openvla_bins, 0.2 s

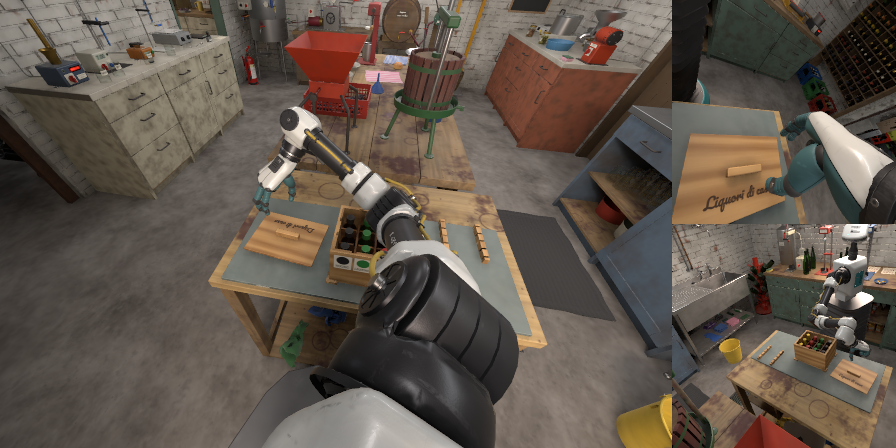R -163 -58 705, -9 66 75, -75 45 -48, 69, tips 15 5 124, 23 88 125, 6 90 125, -10 40 66, -21 39 59. Base. Head -58 46. Camera 657, 3 -68 -73

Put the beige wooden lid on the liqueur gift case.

129 136 139 135 105 119 124 128 135 128 128 122 128 128 122 128 128 128 128 128 128 128 128 128 128 128 128
